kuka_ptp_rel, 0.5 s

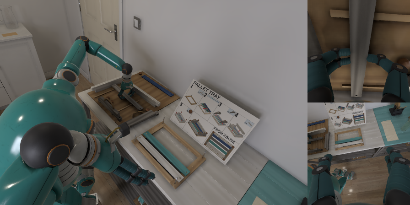R joints 118 134 -36 126 -45 87 -67, 283 -323 1258, 63 25 -73, 31 -95 -6, 126, tips 0 -75 146, 12 74 147, -12 74 147. L joints 77 100 -72 116 -87 68 -118, 404 405 836, 0 0 -100, -90 -44 0, 31, tips 0 25 128, 12 -24 130, -12 -24 130. Torso joints 425. Base. Camera 220 -587 1683, 28 70 -66, 95 -29 10

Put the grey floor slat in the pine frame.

L: PTP_REL {A1 2.02, A2 1.94, A3 2.29, A4 0.64, A5 2.98, A6 3.56, A7 -0.92}
L: GRIP(15.8)
L: SET_thumb({thumb_x 0.0, thumb_y -1.0, thumb_z 0.2})
L: SET_index({index_x 0.0, index_y 0.9, index_z 0.0})
